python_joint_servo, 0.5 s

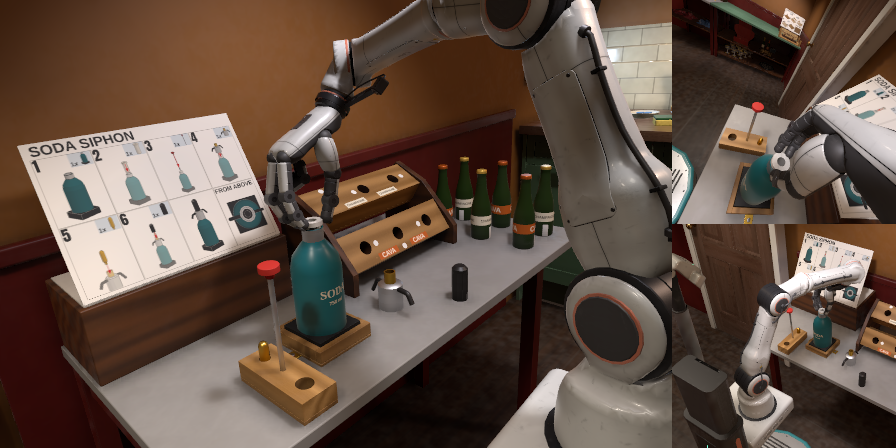R joints 17 19 85 6 103 -123, 582 -14 1012, -15 6 -99, 33 94 1, 30, tips 21 40 177, 34 91 178, 9 92 178, -14 61 80, -31 59 72. Torso joints 412. Base. Camera -41 544 1278, 67 -67 -32, -72 -69 -8
arm.servo_j([0.296, 0.327, 1.481, 0.104, 1.793, -2.142])
arm.gripper.move(0.030)
arm.move_thumb(0.021, 0.040, 0.177)
arm.move_index(0.034, 0.091, 0.178)
arm.move_middle(0.009, 0.092, 0.178)
arm.move_ring(-0.014, 0.061, 0.080)
arm.move_little(-0.031, 0.059, 0.072)
torso.move(0.412)
base.move(0.000, 0.000, 0.000)

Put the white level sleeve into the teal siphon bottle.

arm.servo_j([0.295, 0.324, 1.492, 0.111, 1.779, -2.142])
arm.gripper.move(0.042)
arm.move_thumb(0.021, 0.034, 0.177)
arm.move_index(0.034, 0.100, 0.178)
arm.move_middle(0.009, 0.100, 0.178)
arm.move_ring(-0.014, 0.060, 0.082)
arm.move_little(-0.031, 0.058, 0.074)
